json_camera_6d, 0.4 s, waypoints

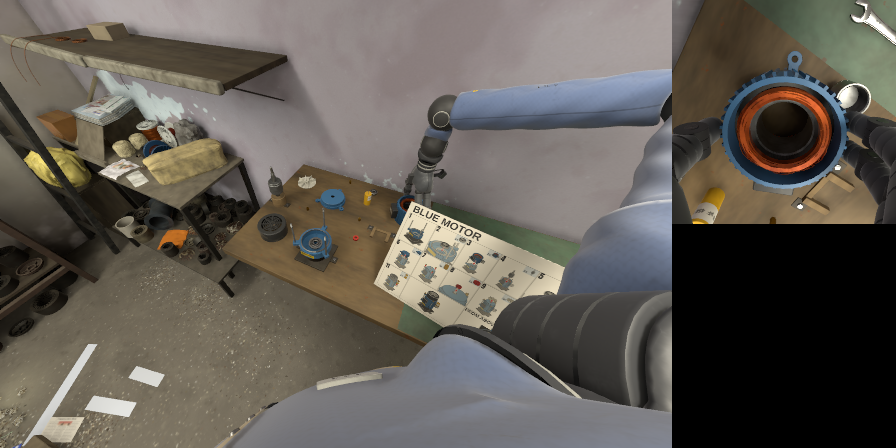R 299 -74 901, 0 64 77, 10 76 -64, 112, tips 0 -69 176, 15 65 178, -15 65 178. Base. Head -20 49. Camera 712, 0 -65 -76
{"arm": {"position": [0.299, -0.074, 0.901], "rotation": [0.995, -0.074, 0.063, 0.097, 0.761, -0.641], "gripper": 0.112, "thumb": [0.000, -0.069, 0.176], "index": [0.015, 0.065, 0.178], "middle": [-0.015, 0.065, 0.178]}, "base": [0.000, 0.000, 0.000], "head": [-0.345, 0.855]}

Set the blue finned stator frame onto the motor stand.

{"arm": {"position": [0.299, -0.074, 0.902], "rotation": [0.995, -0.074, 0.063, 0.097, 0.762, -0.641], "gripper": 0.102, "thumb": [0.000, -0.060, 0.177], "index": [0.015, 0.056, 0.178], "middle": [-0.015, 0.056, 0.178]}, "base": [0.000, 0.000, 0.000], "head": [-0.343, 0.853]}
